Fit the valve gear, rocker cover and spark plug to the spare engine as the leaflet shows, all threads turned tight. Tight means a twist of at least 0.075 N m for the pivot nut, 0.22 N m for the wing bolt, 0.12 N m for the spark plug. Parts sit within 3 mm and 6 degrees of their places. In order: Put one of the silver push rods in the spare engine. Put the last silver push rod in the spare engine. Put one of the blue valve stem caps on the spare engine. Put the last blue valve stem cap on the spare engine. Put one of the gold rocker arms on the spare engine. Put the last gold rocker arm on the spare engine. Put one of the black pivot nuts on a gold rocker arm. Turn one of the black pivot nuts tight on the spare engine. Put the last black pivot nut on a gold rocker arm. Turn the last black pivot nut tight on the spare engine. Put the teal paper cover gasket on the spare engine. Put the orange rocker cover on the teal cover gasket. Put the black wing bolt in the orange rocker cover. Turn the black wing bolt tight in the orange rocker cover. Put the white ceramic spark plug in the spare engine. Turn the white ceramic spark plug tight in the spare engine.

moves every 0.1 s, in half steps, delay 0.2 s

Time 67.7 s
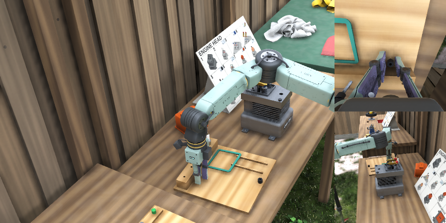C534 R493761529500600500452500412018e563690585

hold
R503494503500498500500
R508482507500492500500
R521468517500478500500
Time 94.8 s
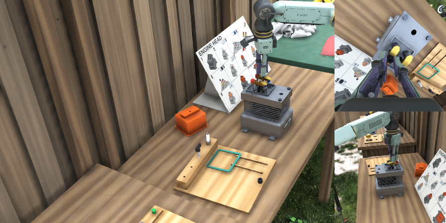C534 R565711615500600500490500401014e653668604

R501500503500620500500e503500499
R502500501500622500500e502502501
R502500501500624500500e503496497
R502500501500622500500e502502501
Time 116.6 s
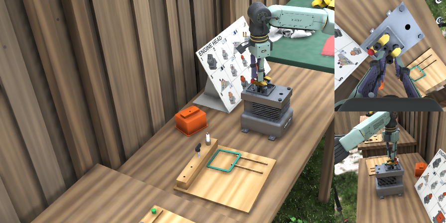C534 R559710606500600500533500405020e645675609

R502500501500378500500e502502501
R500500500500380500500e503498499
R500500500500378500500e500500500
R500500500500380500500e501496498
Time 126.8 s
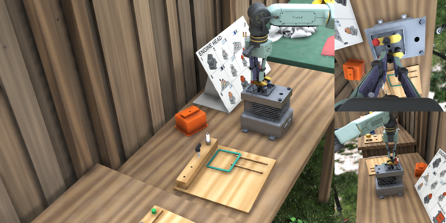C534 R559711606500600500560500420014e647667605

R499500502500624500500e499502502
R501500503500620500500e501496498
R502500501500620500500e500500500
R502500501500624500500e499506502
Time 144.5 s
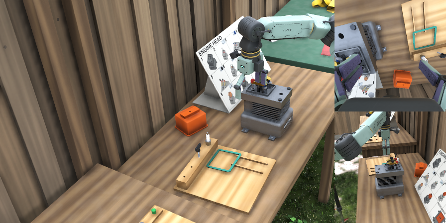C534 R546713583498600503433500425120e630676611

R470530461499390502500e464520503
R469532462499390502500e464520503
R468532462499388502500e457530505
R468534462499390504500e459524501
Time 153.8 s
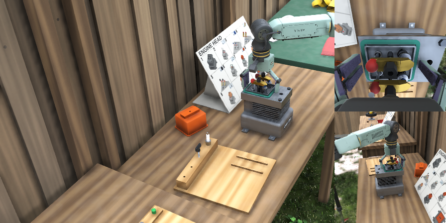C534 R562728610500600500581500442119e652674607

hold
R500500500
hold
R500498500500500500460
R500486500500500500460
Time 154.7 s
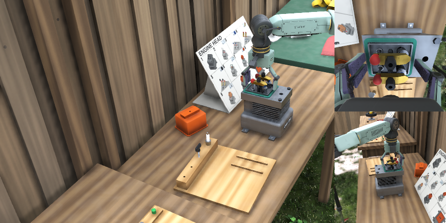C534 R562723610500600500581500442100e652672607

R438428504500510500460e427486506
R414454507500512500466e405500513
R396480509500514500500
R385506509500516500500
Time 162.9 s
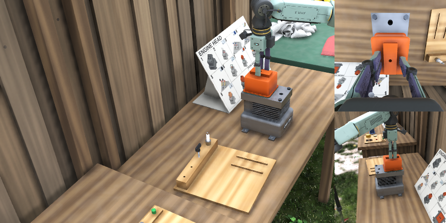C534 R562705610500600500442500418042e649668605

R500496500
hold
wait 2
R497490497500496500482
R490478492500492500500
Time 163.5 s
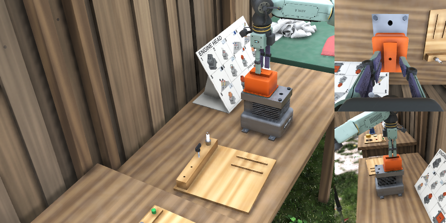C534 R562703610500600500442500418042e649667605

R474476477500482500500
R455486461500470500500
R434506444500454500500
R419524432500444500500
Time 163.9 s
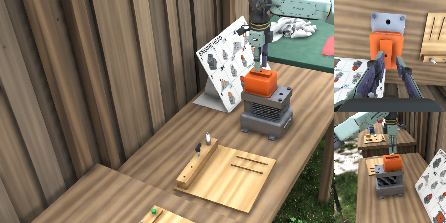C534 R559700607500600500450500413024e646665605

R413538426500440500500
R412544423500440500500
R415548426499440502500
R413552426499440502500
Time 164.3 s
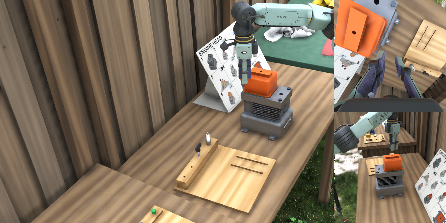C534 R542705593501600500487500401024e630667607

R416554429499442502500
R417556427499442502500
R417558427499442502500
R416558429499442502500
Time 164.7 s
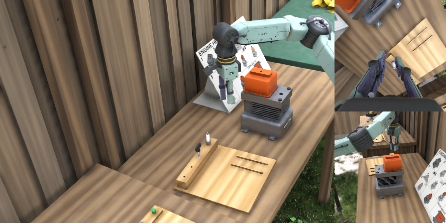C534 R524716578501600500530499405024e610673608

R418558430501442503500
R420560430501444503500
R428556438499450502500
R437548448499456502500
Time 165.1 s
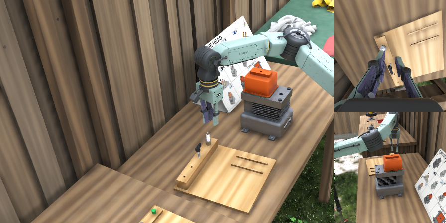C534 R507728563501600500567500425024e589680603

R454534463499470502500
R472522478499482502500
R487510490499490502500
hold
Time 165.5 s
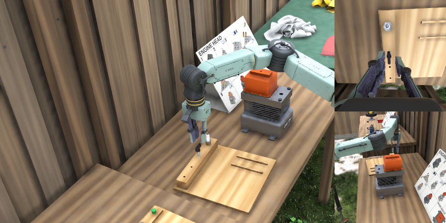C534 R495737553501600500584499446024e575686595

hold
hold
hold
R501508503
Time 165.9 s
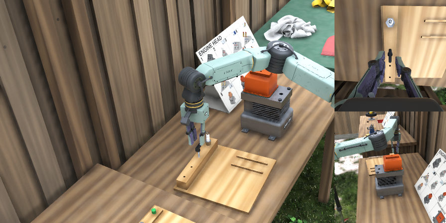C534 R494738552500600500586500449024e574687594

R501518503
R501526503
R500526500
R500524500
R501520498
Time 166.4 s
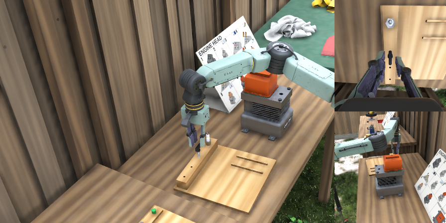C534 R494741553500600500586500449024e574688595

R500512500
hold
hold
hold
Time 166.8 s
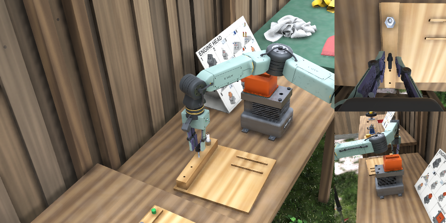C534 R494745552500600499586500449024e574690596

R500500500500500500476
hold
hold
hold
hold
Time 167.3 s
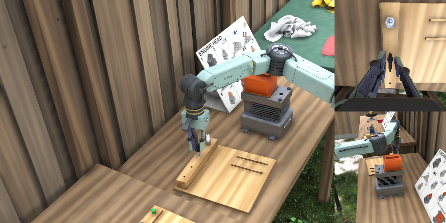C534 R494745552500600500586500449016e574690596

hold
hold
hold
R500492500
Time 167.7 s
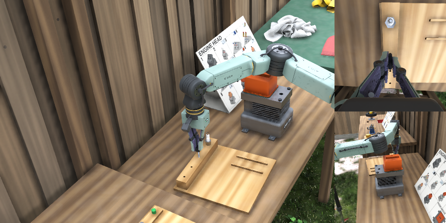C534 R494745552500600500586500449007e574690596

R500478500
R502458501
R504440501
R516428513500498500500e512474502
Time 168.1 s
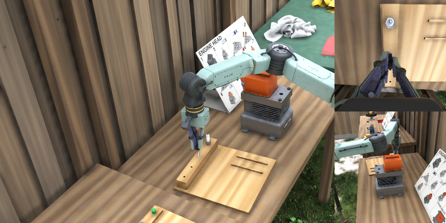C534 R494742553500600500586500449007e574689595

R537426532501496498500
R558426550501494498500
R570424563500494500500
R575426566500492500500
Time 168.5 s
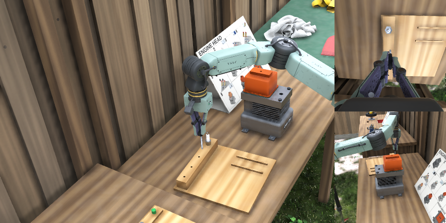C534 R500727557500600500587500450007e577684596

R578428569501492498500
R580432570501492498500
R582432570501492498500
R586432572499492497500e594458513
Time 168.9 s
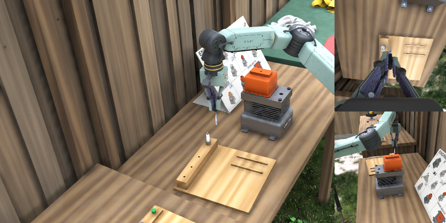C534 R515712570499600500589501455007e593678604

R585436574499492497500e594458506
R586436576501492498500
R585438574501490498500
R586442576501490498500e582476498
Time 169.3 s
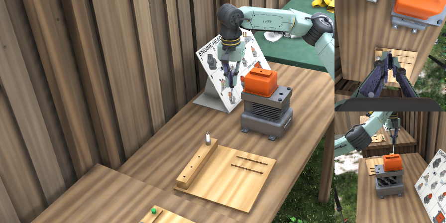C534 R533698585500600500592500460007e612671607

R588446577501492498500e587470491
R585454574500492500500e579480490
R575470566500492500500e568488490
R559488553501494498500e553492490
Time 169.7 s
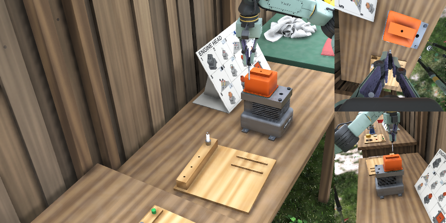C534 R551686601500600500594500466007e630666607

R539504532501496498500e536502497
R518512515e519508501
R506510507
hold
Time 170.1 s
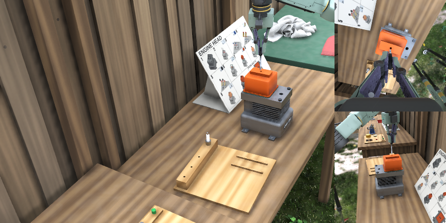C534 R562685610500600500595500470007e641665605

hold
hold
R498504499
R500508500
R500510500
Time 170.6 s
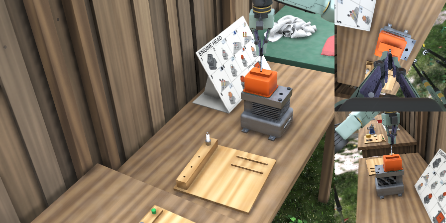C534 R562685610500600500595500470007e642666606

R500514500
R500528500
R500542500
R499550502
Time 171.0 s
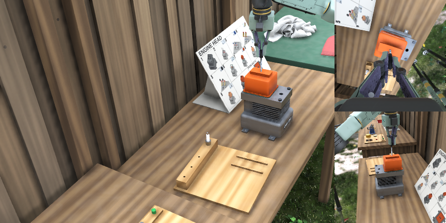C534 R562687610500600500595500470007e643667606

R500548500
R500540500e512512502
R500530500e514500497
R500518500e511490494
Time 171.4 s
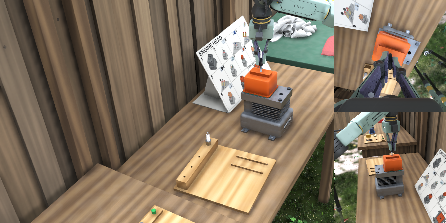C534 R562697610500600500595500470007e645671608

R500510500e509486493
Re507490494
hold
hold
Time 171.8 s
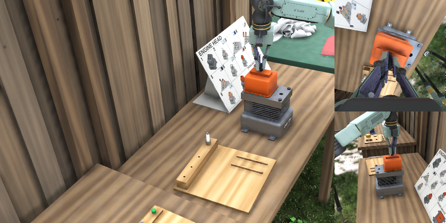C534 R562701611500600500595500470007e647670607

hold
R500502500500524500500
R500502500500552500500
R500502500500582500500
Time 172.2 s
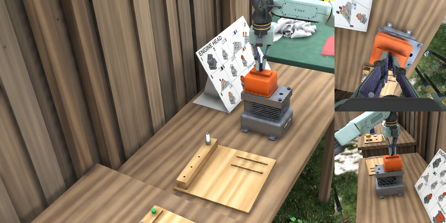C534 R562701611500600500595500470007e647670606

R500502500500602500500e508474486
R500502500500612500500e504482489
R500502500500616500500e501498498
R498502499500620500500e501498498
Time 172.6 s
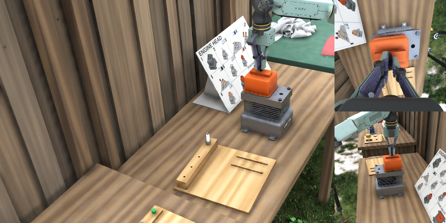C534 R562701611500600500567500426007e649665604

R498502499500618500500e500498500
R498502499500620500500e500500500
R498502499500618500500e499504502
R498502499500616500500e499504502
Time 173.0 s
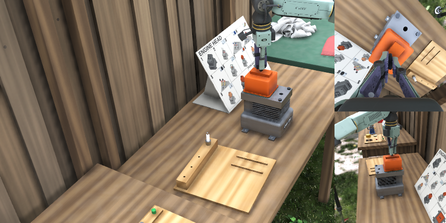C534 R562701610500600500491500400007e649663603

R497502501500618500500e499504502
R497502501500616500500e501496498
R497502501500618500500e500500500
R497502501500618500500e503498499
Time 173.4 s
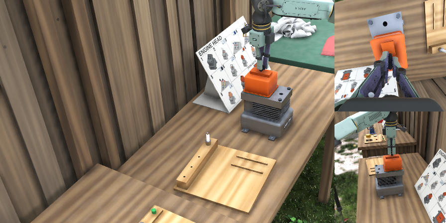C534 R562701610500600500420500440007e649664603

R499502502500618500500e502502501
R499502502500618500500e498508506
R499502502500620500500e501498498
R499502502500618500500e501496498
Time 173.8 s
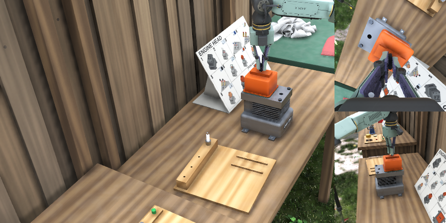C534 R562701610500600500402500518007e649663603

R499502502500614500500e503488493
R499502502500594500500
R499502502500570500500
R499502502500540500500
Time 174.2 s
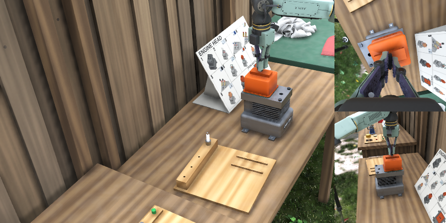C534 R562702610500600500448500586007e649662602

hold
hold
R499502502500500500537
hold
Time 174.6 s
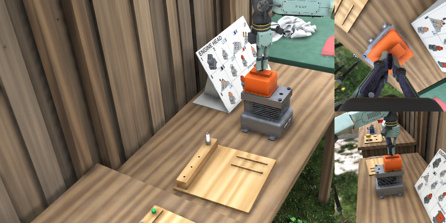C534 R562702610500600500479500598007e650658600

hold
hold
hold
hold
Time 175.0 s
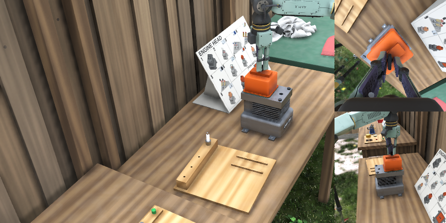C534 R562702611500600500479500598021e650658600

hold
hold
R500500500500496500500
R500498500500478500500
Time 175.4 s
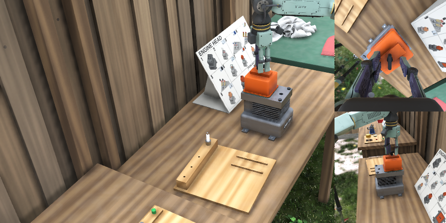C534 R562702611500600500479500598044e650658600

R500498500500454500500
R500500500500426500500e493536523
R500500500500404500500
R500500500500394500500
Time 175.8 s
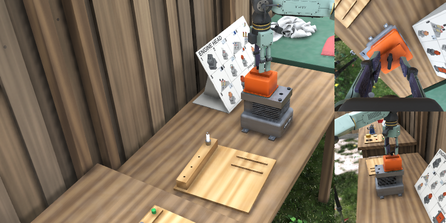C534 R562702611500600500464500593044e650660601

R500500500500390500500
R500500500500390500500
R500502500500392500500e495518509
R501500498500390500500e499508504
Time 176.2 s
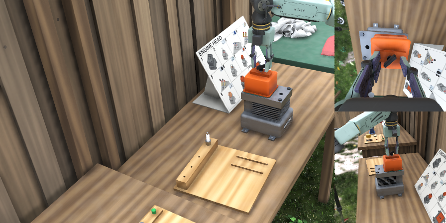C534 R562701611500600500411500545044e647669606

R501500498502390501500e500500500
R500500500502390501500e503496499
R500502500500390500500e500498500
R500500500500390500500e500500500
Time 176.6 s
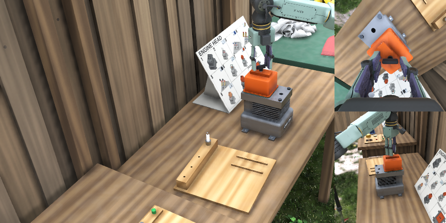C534 R562701610500600500405500469044e646672608

R500500500500392500500e497504501
R500500500500392500500e501494496
R500500500500392500500
R500500500500410500500e499504502
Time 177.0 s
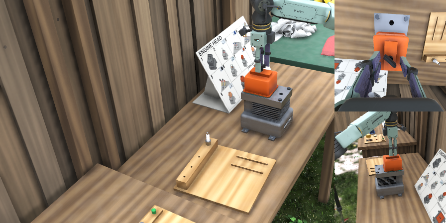C534 R562702611500600500454500411044e647672608

R500500500500436500500e504490495
R500500500500466500500
hold
R500500500
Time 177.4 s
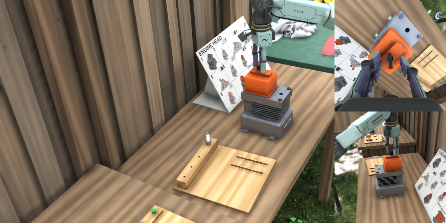C534 R562702611500600500516500401044e647672608

hold
hold
hold
R500500500500500500460
R500500500500500500460
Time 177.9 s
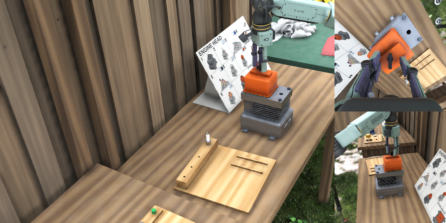C534 R562702610500600500521500402044e647671607

R500500500500500500460
R500500500500500500463
hold
hold
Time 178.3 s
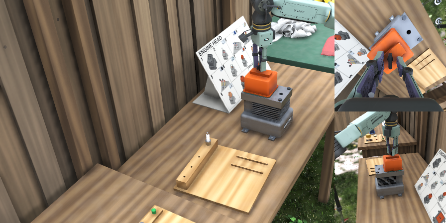C534 R562702610500600500521500402025e647671607

hold
hold
hold
hold
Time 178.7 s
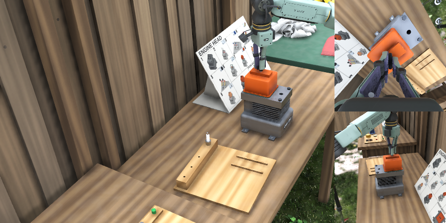C534 R562702610500600500521500402007e647671607

R500500500500512500500
R500500500500532500500
R500500500500558500500
R500500500500586500500
